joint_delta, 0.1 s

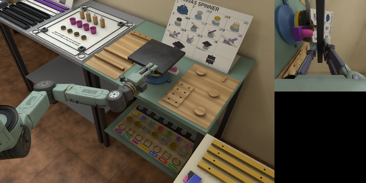R joints -44 70 88 124 12 -78 13, 850 -131 121, 100 -1 0, 0 0 100, 17. Torso joints 617. Base. Camera 141 -602 836, 55 44 -71, 61 -79 -1

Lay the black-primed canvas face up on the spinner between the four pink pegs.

R498496507500511503497491 B500500500
